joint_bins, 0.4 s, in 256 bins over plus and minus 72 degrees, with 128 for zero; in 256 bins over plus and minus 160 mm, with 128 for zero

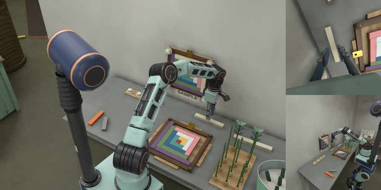R joints -22 57 -36 70 33 62 65, 649 30 60, 0 0 -100, -99 -15 0, 35. Torso joints 380. Base. Camera -426 -528 1205, 54 53 -65, 68 -73 -3

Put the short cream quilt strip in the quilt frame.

129 132 130 127 128 125 128 64 128 128 128 128
